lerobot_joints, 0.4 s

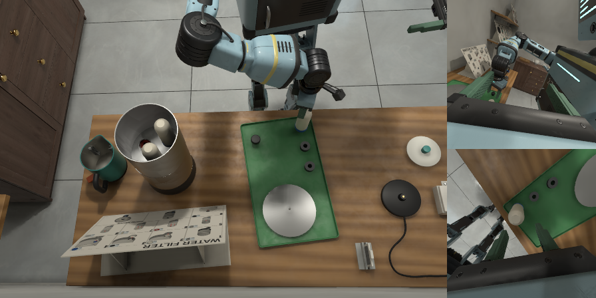R joints 109 19 -112 105 -86 69 20, 396 -52 184, 1 0 -100, 89 -45 1, 57. L joints 38 47 -1 123 -48 73 -30, 324 181 469, -7 -99 -9, -99 6 12, 110. Torso joints 512. Base. Camera 869 -331 1148, -37 1 -93, 18 98 -6
{"right_j1.pos": 108.7, "right_j2.pos": 19.2, "right_j3.pos": -112.2, "right_j4.pos": 105.0, "right_j5.pos": -86.0, "right_j6.pos": 69.1, "right_j7.pos": 19.9, "right_grip.pos": 51, "left_j1.pos": 38.4, "left_j2.pos": 47.0, "left_j3.pos": -0.8, "left_j4.pos": 123.2, "left_j5.pos": -48.2, "left_j6.pos": 72.5, "left_j7.pos": -30.0, "left_grip.pos": 100, "t1.pos": 512.0, "forward.pos": 0.0, "left.pos": 0.0, "turn_left.pos": 0.0}

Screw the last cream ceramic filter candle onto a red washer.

{"right_j1.pos": 106.5, "right_j2.pos": 16.3, "right_j3.pos": -112.0, "right_j4.pos": 101.9, "right_j5.pos": -85.9, "right_j6.pos": 69.2, "right_j7.pos": 10.4, "right_grip.pos": 51, "left_j1.pos": 38.3, "left_j2.pos": 47.0, "left_j3.pos": -0.8, "left_j4.pos": 123.2, "left_j5.pos": -48.3, "left_j6.pos": 72.5, "left_j7.pos": -30.0, "left_grip.pos": 100, "t1.pos": 512.1, "forward.pos": 0.0, "left.pos": 0.0, "turn_left.pos": 0.0}
